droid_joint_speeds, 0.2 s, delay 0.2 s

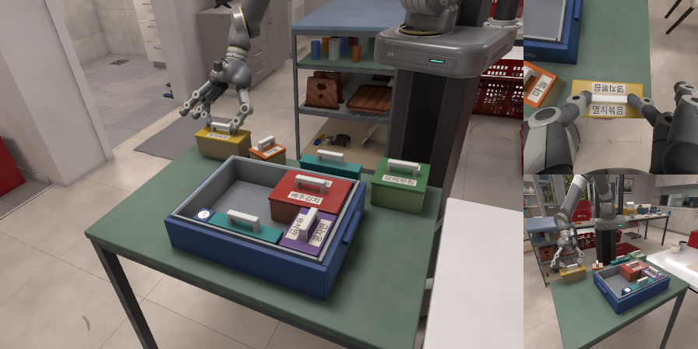R joints 21 41 -29 114 76 50 -60, 553 -322 850, 54 9 -84, 30 -95 10, 58, tips 0 -44 175, 30 110 168, 0 38 178, -30 109 169. Torso joints 740. Camera 1091 445 1287, -55 -62 -56, -71 70 -9

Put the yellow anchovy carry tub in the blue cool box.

[-0.36, -0.47, -0.18, 0.09, -0.47, -0.09, 0.67, 0.71, 0.000, -0.013, 0.001, 0.000, -0.024, 0.009, 0.000, 0.013, 0.002, 0.000, -0.013, 0.006, 0.000]
